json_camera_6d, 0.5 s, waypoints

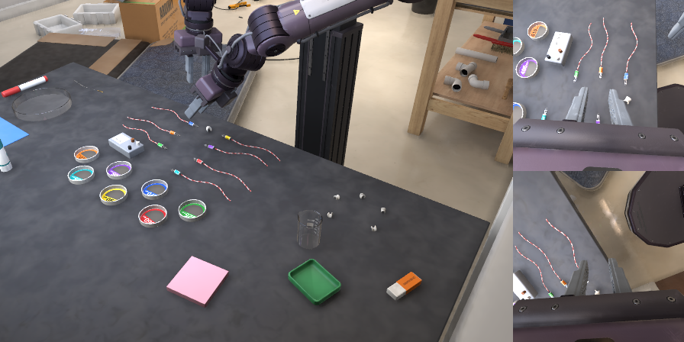R -154 -245 1181, -10 79 60, 88 -21 42, 30. L -141 -142 1055, -57 46 67, 54 -41 74, 30. Camera 627, -1 -79 -61
{"right": {"position": [-0.154, -0.245, 1.181], "rotation": [-0.461, -0.574, 0.677, 0.881, -0.207, 0.425], "gripper": 0.030}, "left": {"position": [-0.141, -0.142, 1.055], "rotation": [-0.617, -0.787, 0.013, 0.537, -0.409, 0.738], "gripper": 0.030}}

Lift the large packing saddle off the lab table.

{"right": {"position": [-0.138, -0.211, 1.156], "rotation": [-0.869, -0.376, 0.320, 0.474, -0.455, 0.753], "gripper": 0.030}, "left": {"position": [-0.142, -0.151, 1.007], "rotation": [-0.163, -0.974, 0.155, 0.841, -0.055, 0.538], "gripper": 0.030}}
